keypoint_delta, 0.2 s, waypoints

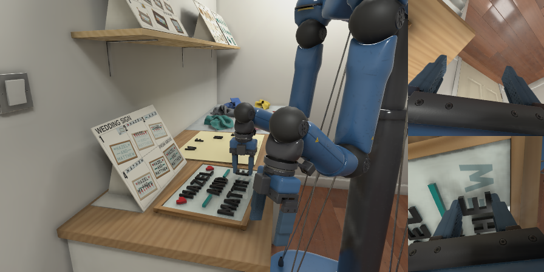R 140 419 956, 0 100 1, 94 0 -34, 49. L 131 355 508, -17 98 -12, 30 -6 -95, 94. Base. Camera 463, -1 28 96, 100 2 0

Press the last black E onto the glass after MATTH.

R502504485510500495491500501 L500501500 B500499500
